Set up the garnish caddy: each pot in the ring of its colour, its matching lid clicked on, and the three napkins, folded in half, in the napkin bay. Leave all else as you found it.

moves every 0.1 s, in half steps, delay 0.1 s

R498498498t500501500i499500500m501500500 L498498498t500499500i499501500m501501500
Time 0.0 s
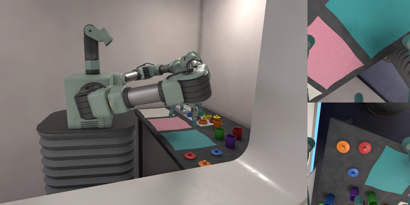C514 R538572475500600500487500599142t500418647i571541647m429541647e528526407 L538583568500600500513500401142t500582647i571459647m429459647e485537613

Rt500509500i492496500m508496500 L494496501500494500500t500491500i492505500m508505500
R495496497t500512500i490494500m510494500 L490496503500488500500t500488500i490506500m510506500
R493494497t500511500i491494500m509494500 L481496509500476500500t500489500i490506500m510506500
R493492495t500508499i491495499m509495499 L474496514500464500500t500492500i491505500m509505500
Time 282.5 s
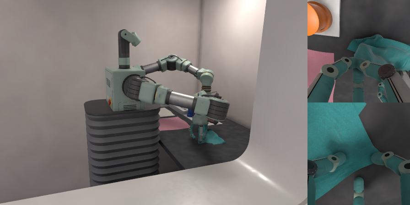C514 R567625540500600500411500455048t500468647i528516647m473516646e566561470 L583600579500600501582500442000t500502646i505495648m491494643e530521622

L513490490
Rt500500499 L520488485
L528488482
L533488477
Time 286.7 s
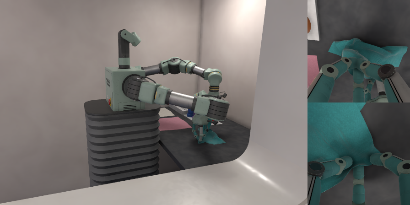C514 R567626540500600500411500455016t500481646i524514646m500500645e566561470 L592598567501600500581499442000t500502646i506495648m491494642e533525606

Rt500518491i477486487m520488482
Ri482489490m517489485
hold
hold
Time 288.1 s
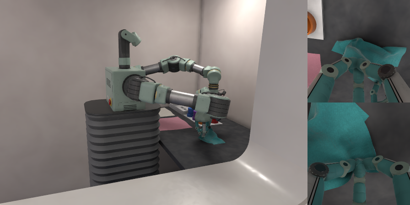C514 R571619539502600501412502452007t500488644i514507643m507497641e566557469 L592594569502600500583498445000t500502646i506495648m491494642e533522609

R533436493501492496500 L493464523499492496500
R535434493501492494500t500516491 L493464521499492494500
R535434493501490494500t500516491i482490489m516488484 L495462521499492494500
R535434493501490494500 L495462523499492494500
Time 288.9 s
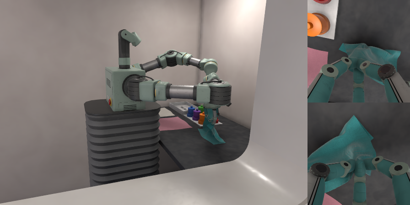C514 R583599536508600502418508444007t500489644i513507643m509497641e566543466 L591583576509600499588492452000t500502646i506495648m491494642e529513617

R535436507503490492500t500516491 L499460520501490492500
R536436511501490490500 L499462520501492490500
R535436515502490490500 L501462520501492490500
R535436517502490488500m515489485 L501462520501492490500
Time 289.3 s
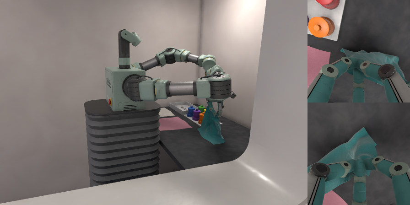C514 R590588537512599504421512439008t500489644i513507643m509497641e565537467 L592577580513599500590488457000t500502646i506495648m491494642e526509620

R535436517502490488500 L501460520501492490500
R535438517502490488500 L503460520501492490500
R535436517500490488500t500517491 L503462520500492488500
R535438519500490488500 L503462518498490488500
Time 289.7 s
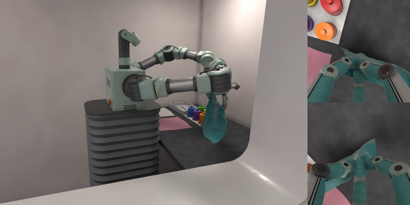C514 R596578540518598506426518435008t500489644i513508643m509497641e566531469 L593571583519598501591483461000t500502646i506495648m491494642e524505622

R535438519500490488500 L503462518498490488500
R535438519502490488500 L503462520498492488500
R531442518502490490500i481489487 L503464518501492490500
R528446514501492490500 L502466516501494490500
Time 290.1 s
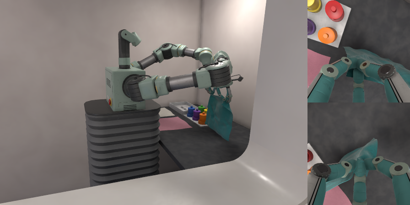C514 R603569543524597508431523431007t500490645i513508643m509497641e565525473 L594565586526597501591476466000t500502646i506495648m491494642e521502625

R524454513501492492500 L500472512501494492500
R520462511501494492500 L500476512499496494500
R514470510501496494500 L499482510499496494500
R509476507 L499486508
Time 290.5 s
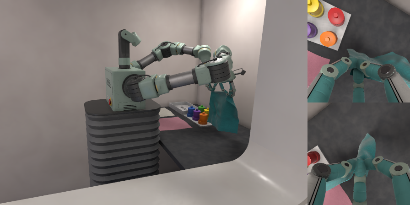C514 R607562545528595509435526428007t500490645i513508643m509497641e565521475 L595561588530595502591472469000t500502646i506495648m491494642e519499626

R505484503499498496500
R500492502500498498500
L496496501
hold
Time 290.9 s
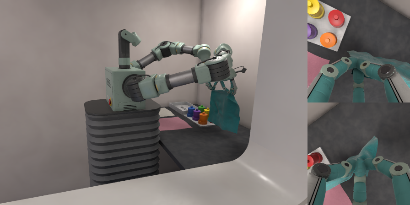C514 R609559545530595509437527428007t500490645i513508643m509497641e565519476 L595559588531595502591471470000t500502646i506495648m491494642e519499627

hold
hold
hold
hold
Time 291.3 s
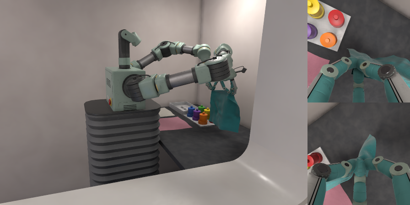C514 R609560545530595510437527428007t500490645i513508643m509497641e565519476 L595559588531595502591471470000t500502646i506495648m491494642e519498627

hold
hold
hold
hold
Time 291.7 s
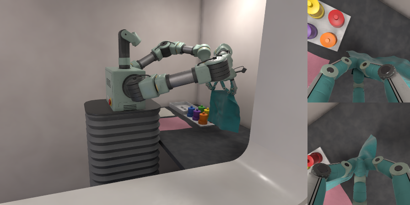C514 R609560545530595510437527428007t500490645i513508643m509497641e565519476 L595559588531595502591471470000t500502646i506495648m491494642e519498627

hold
hold
hold
hold
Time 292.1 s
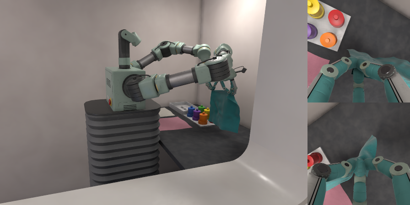C514 R609560545530595510437527428007t500490645i513508643m509497641e565519476 L595559588531595502591471470000t500502646i506495648m491494642e519498627

hold
hold
hold
hold
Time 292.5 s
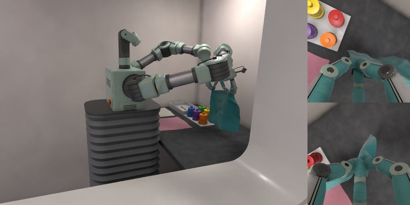C514 R609560545530595510437527428007t500490645i513508643m509497641e565519476 L595559588531595502591471470000t500502646i506495648m491494642e519499627

hold
hold
hold
hold
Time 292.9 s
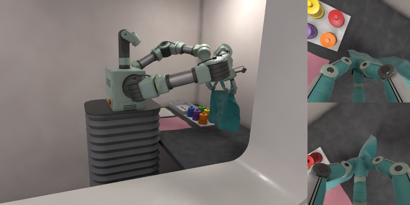C514 R609560545530595510437527428007t500490645i513508643m509497641e565519476 L595559588531595502591471470000t500502646i506495648m491494642e519499627

hold
R496500501 L494502501
R494506501498500502500 L494508501
R492514499 L492514499500500502500
R490520499499500504500 L490520499501498504500
R488528500499500504500 L488528498499498506500
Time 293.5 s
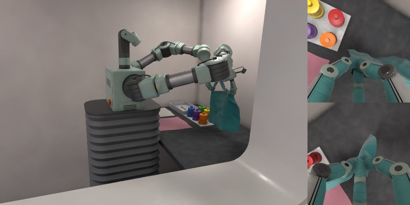C514 R609561545529595509436526427007t500490645i513508643m509497641e565520476 L595561588531595502591471470000t500502646i506495648m491494642e519499627

R486534498499500506500 L485534496499500506500
R481540497497500507500 L481540495499500506500
R477544495497500508500 L477544495499500506500
R471546492497500508500 L473546494499500506500
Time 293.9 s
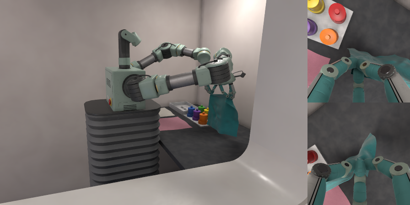C514 R607566545526596508436524427007t500490645i513508643m509497641e566523476 L593566587527596502592474470000t500502646i506495648m491494642e520501628

R468544491497500508500i481488488 L469546493499500508500
R464542491 L464544491
R462540491499500506500t500517490 L462542489501500506500
R460538490499500506500 L458540488499500506500
